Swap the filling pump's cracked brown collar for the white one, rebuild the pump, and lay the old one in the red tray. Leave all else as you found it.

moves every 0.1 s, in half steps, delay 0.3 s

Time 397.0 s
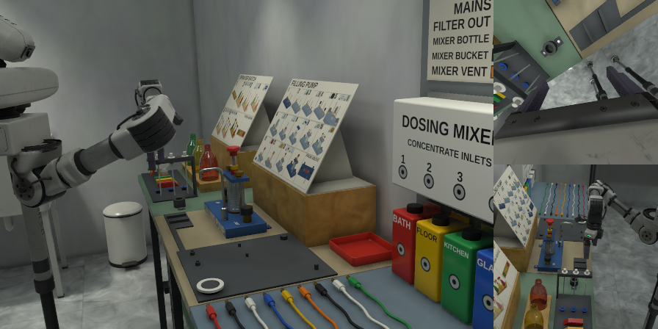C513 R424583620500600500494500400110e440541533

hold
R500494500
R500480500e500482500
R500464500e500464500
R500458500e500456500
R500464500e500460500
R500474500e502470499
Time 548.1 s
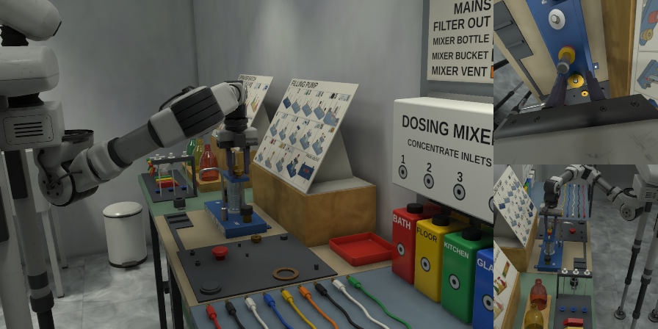C513 R489585585500600500597500524036e471528497

R500502500500382500500e518546498
R500500500500382500500
R500500500500382500500
R500500500500382500500
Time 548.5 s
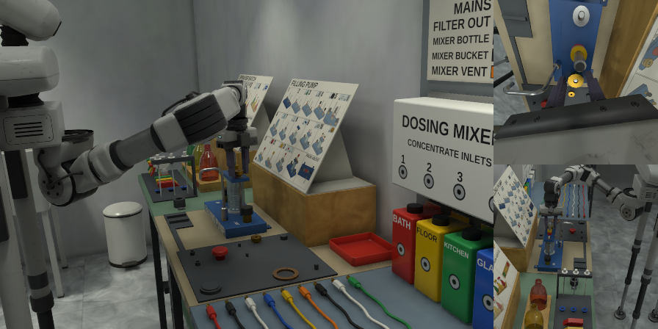C513 R489585585500600500575500566036e473531497

R500500500500382500500
R500500500500382500500
R500500500500382500500e501502504
R500500500500382500500
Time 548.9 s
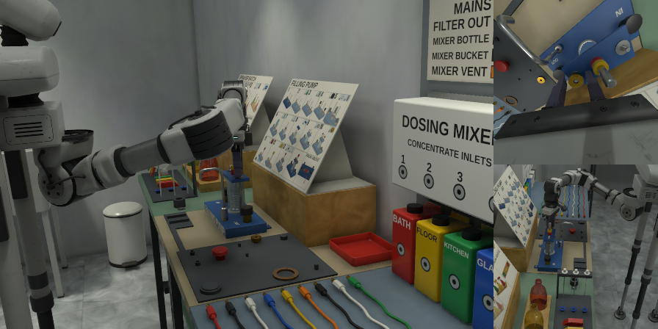C513 R489585585500600500497500600036e476540497

R500500500500382500500e503508501
R500500500500382500500e497492499
R500500500500382500500
R500500500500382500500e502506499
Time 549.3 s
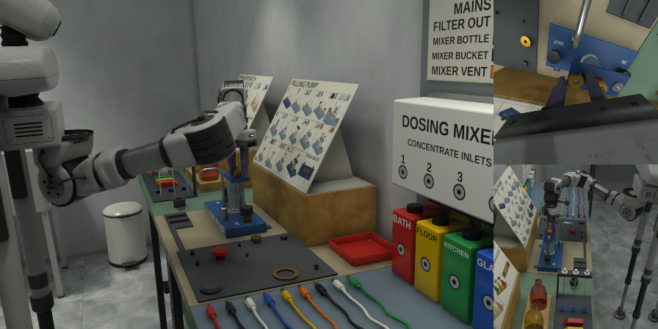C513 R489585585500600500421500561036e477543498

R500502500500382500500e499498496
R500500500500382500500
R500498500500382500500e497494499
R500500500500382500500e497492499
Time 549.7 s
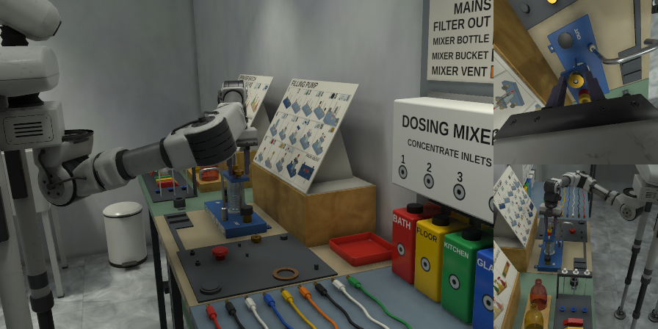C513 R489585585500600500403500477036e477543498

R500500500500382500500
R500500500500380500500e500498500
R500502500500382500500e497492499
R500500500500382500500
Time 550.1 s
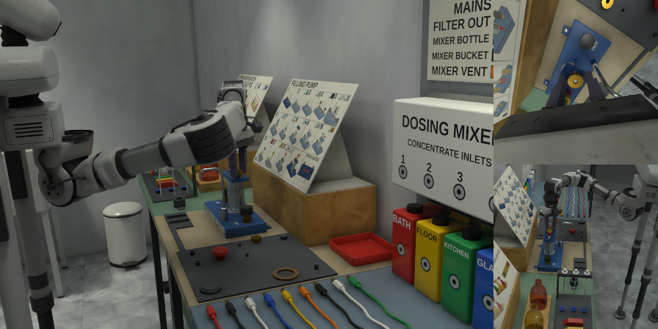C513 R489585585500600500456500410036e477542497

R500500500500382500500e499500498
R500500500500382500500e498494501
R500498500500382500500
R500500500500390500463
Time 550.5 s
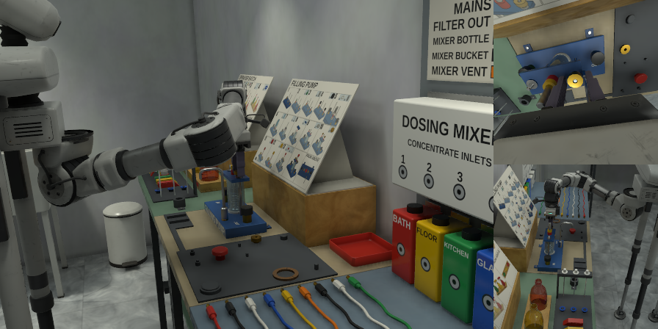C513 R489585585500600500542500409036e477544498

R500502500498432501500
R500500500498486501500
R500500500500548500500
R500500500500594500500
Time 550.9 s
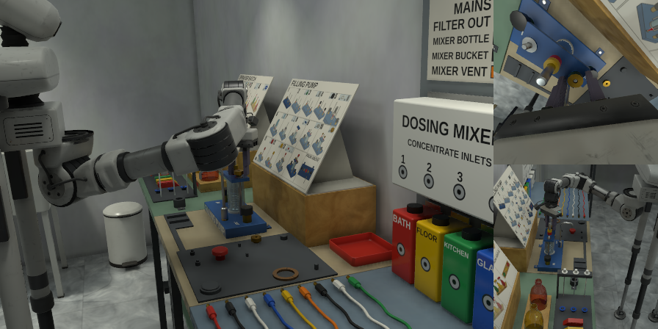C513 R489585585500600500595500468036e477546498

R500500500500614500500
R500500500500618500500
R500500500500618500500
R502500499500618500500
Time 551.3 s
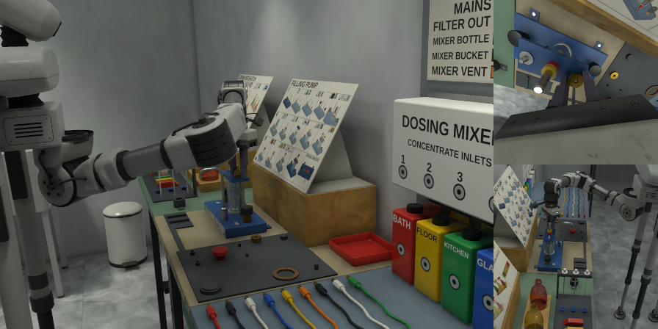C513 R489585585500600500573500431027e477544498

R502502499500618500500
R502502499500618500500
R502500499500618500500e496488499
R501500497500620500500
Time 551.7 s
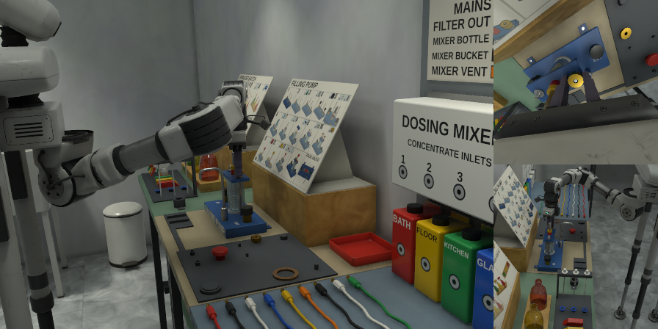C513 R489585585500600500493500400027e475537497

R501500497500620500500e503504501
R501500497498618501500
R499500498498618501500e503506501
R499500498498618501500e502506499
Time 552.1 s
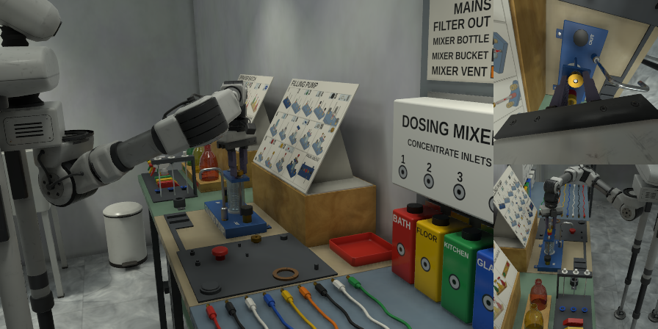C513 R489585585500600501418500442027e473533497

R499500498498618501500e500502500
R499500498500618500500e500500500
R499500498500618500500e498494501
R499500498500618500500e502502499
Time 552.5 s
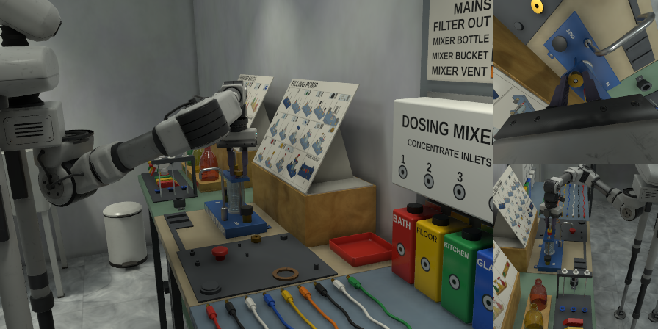C513 R489585585500600500403500526027e474534497

R499502498500618500500
R499500498501618502500e500502500
R499502498501618502500e500504500
R499500498500618500500e502506499
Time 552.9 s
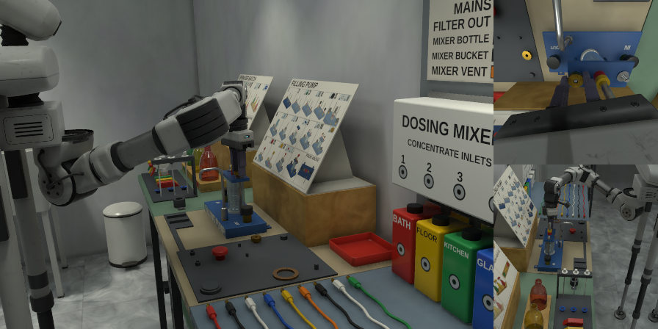C513 R489585585500600500459500591027e473533497

R499502498500618500500e502504499
R500502500500618500500e500498500
R500500500500618500500e500500500
R500500500500610500510
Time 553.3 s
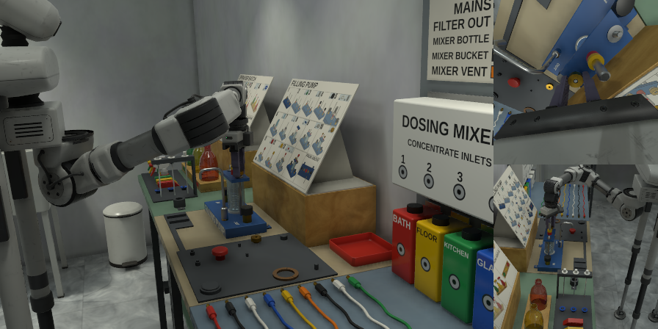C513 R489585585500600500545500589027e473533497

R500500500500570500500e496492499
hold
hold
hold
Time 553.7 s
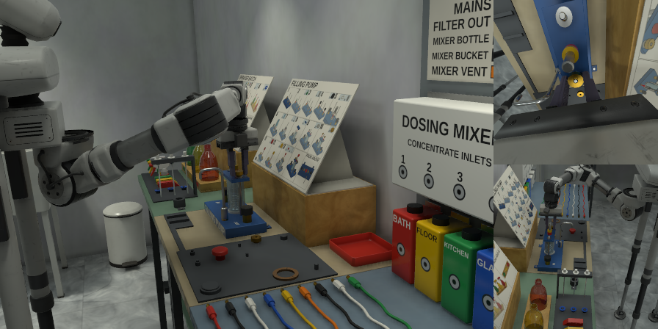C513 R489585585500600500596500529027e473532497

hold
hold
hold
R500500500500452500500
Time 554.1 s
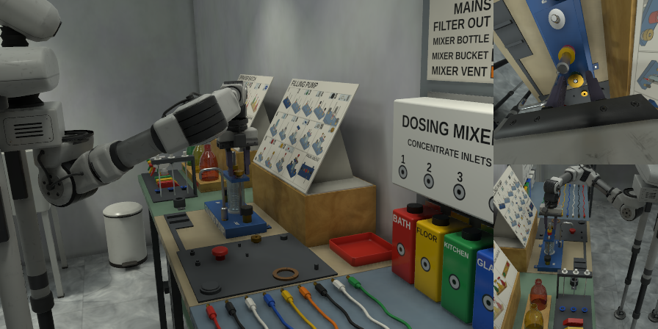C513 R489585585500600500597500525037e473532497

R500500500500402500500
R500502500500382500500
R500500500500382500500
R500500500500382500500
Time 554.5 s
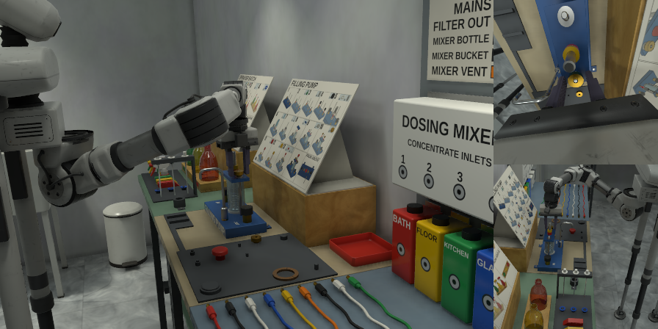C513 R489585585500600500588500547037e473533497

R500500500500382500500
R500500500500382500500e508520504
R500500500500382500500e501500502
R500500500500382500500
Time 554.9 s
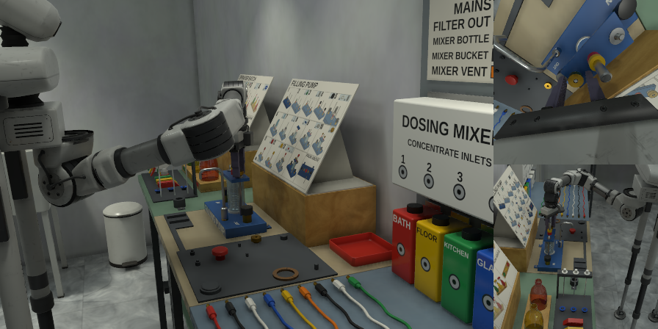C513 R489585585500600500519500598037e476540497

R500500500500382500500e500502500
R500500500500382500500e499498498
R500500500500382500500
R500500500500380500500e500498500
